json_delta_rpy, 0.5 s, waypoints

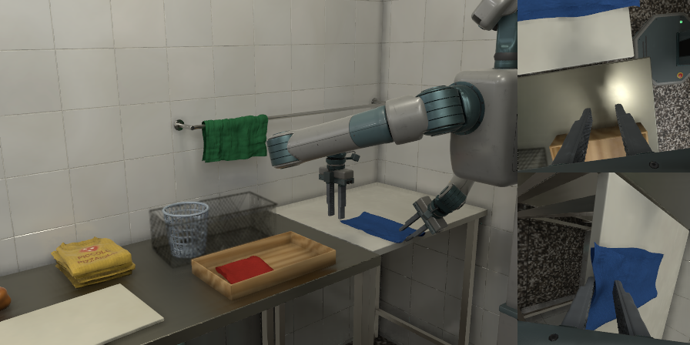R 473 -117 23, 71 4 -70, 70 5 71, 32. L 552 158 134, -3 0 -100, -100 -6 3, 40. Base. Camera -764 1295 710, 83 -51 -24, -53 -85 -2

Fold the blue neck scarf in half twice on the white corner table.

{"right": {"position": {"x": -0.6, "y": -1.5, "z": -1.0}, "rotation": {"roll": 0.1, "pitch": 0.2, "yaw": -0.1}}, "left": {"position": {"x": -0.6, "y": 0.4, "z": -0.1}}, "base": {"forward": -0.1, "left": 0.0, "turn_left": 0.0}}
